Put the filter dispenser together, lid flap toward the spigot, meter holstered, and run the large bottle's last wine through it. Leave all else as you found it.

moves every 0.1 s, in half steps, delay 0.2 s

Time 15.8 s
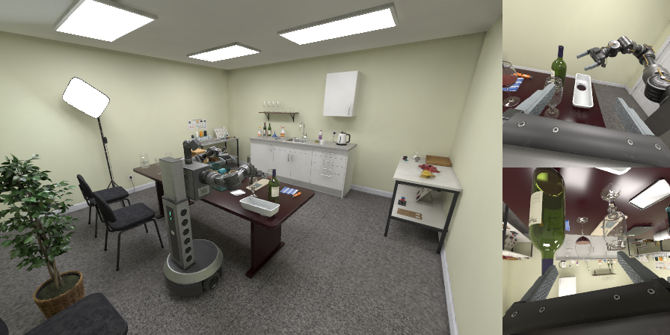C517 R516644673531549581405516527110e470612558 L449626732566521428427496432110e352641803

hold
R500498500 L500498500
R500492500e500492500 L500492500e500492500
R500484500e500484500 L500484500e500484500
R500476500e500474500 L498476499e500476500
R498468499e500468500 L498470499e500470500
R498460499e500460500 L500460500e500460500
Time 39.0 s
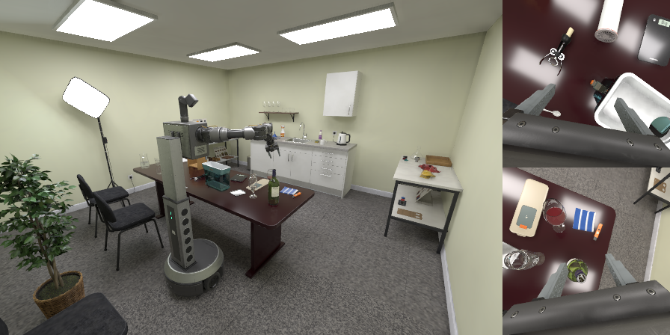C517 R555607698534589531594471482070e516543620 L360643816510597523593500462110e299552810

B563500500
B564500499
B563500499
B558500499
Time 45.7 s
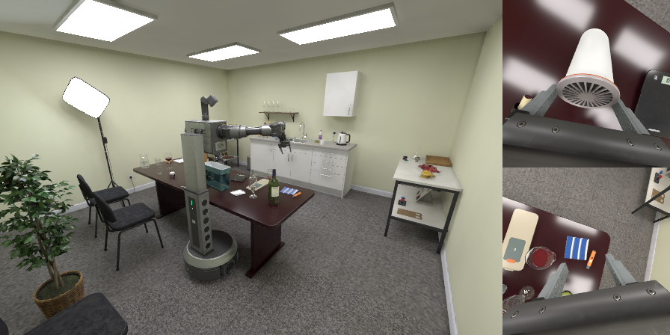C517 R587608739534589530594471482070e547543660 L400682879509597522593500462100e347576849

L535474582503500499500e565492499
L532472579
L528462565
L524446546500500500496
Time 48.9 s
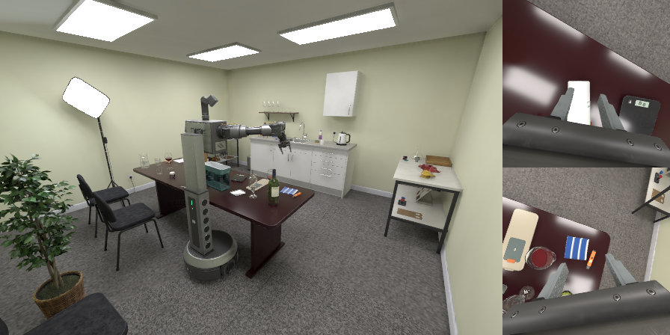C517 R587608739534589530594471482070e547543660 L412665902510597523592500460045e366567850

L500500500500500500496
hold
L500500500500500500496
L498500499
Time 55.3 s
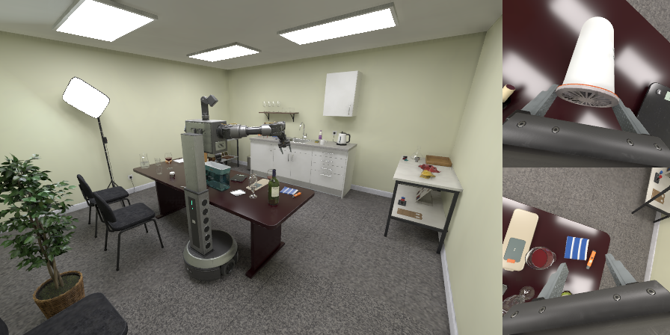C517 R587608739534589530594471482070e547543660 L403689877507594533598500480099e352581847

L512454564
L515460568
L514468570503498499500
L515472572
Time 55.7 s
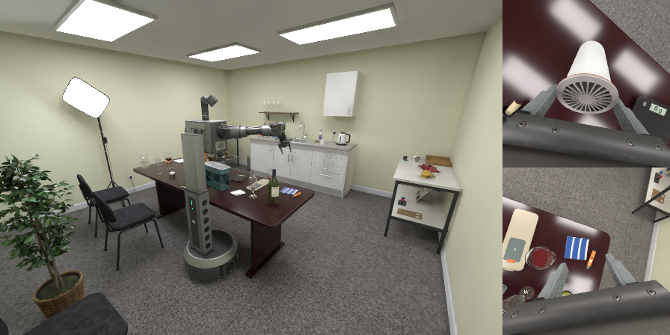C517 R587608739534589530594471482070e547543660 L405680890507594533598500480099e355576849

L514478574
L516478575
L514468565
L512452555
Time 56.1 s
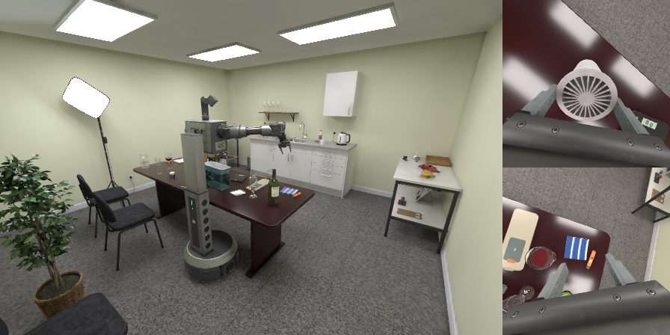C517 R587608739534589530594471482070e547543660 L408677902507594533598500481098e361575849

L509432540
L506420528
L504406518
L501410507
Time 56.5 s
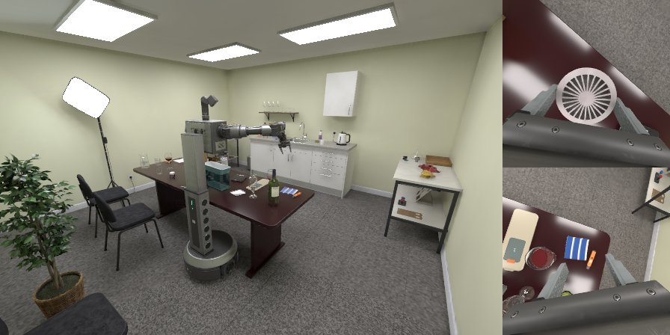C517 R587608739534589530594471482070e547543660 L410668912507594533598500481099e369573848

L500436500
hold
hold
hold
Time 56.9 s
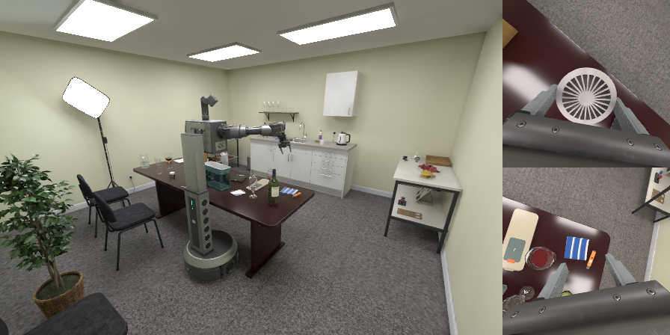C517 R587608739534589530594471482070e547543660 L410654913507594534598500481099e365563851

L500496500
B498500500
B490500500
B479500500
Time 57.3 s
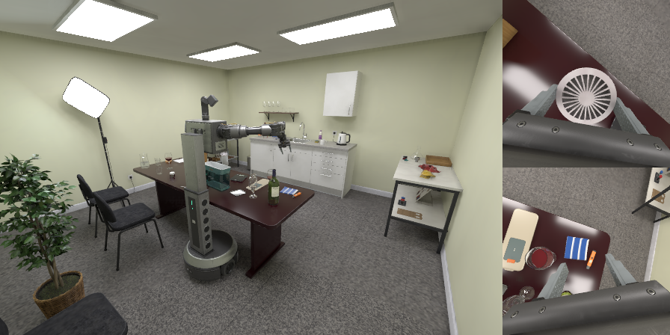C517 R587608739533589530594471482070e547543660 L410654914507594534598500481099e365563851

B467500500
B457500500
B447500500
B439500500
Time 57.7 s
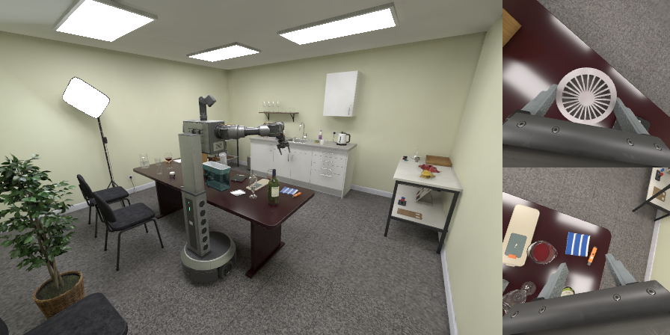C517 R580608730533589530594471482070e540543650 L403654905507594533598500481099e358563841

B434500500
B432500500
B430500500
B429500500
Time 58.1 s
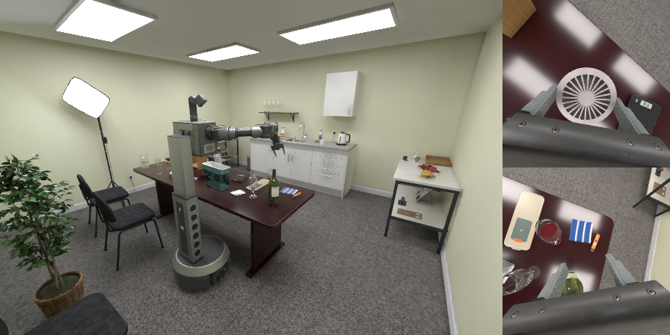C517 R566608712534589530594471482070e528543635 L389654886507594534598500481099e346563826

B431500500
B436500500
B442500499
B450500499
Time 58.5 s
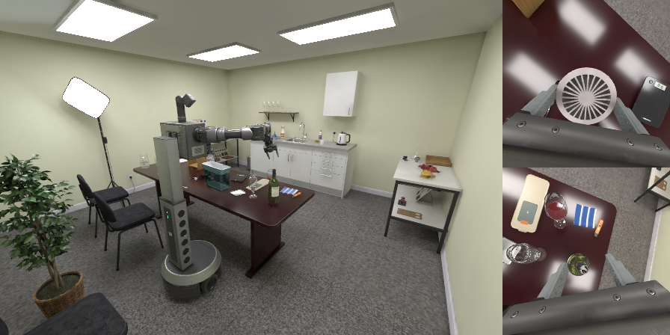C517 R548608689534589530594471482070e511543612 L371654863507594534598500481099e329563804

B459500500
B470500500
B482500500
hold
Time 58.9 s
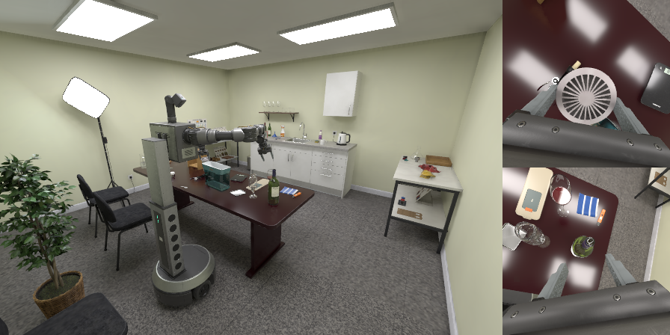C517 R536608673534589531594471482070e498543596 L360653848507594534598500481099e316563787

hold
hold
hold
hold
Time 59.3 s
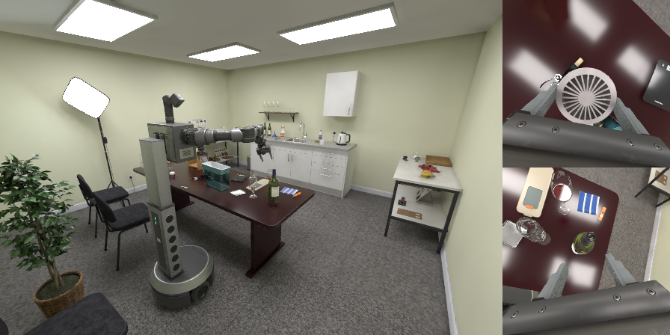C517 R535608672534589530594471482070e495543592 L358654846507594534598500481099e313563783

hold
hold
hold
hold
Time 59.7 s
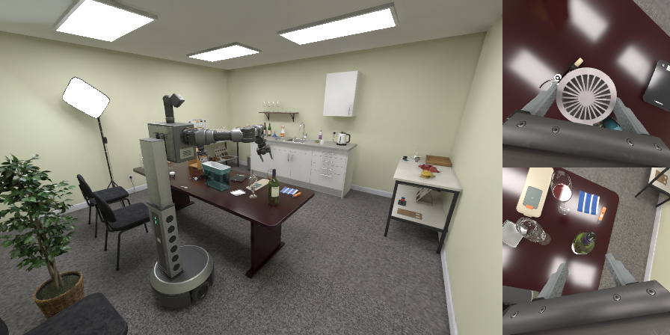C517 R535608671534589530594471482070e495543592 L358654846507594534598500481099e313563783

L504454496
L505410489
L509378487503502499500
L510382480500506500500
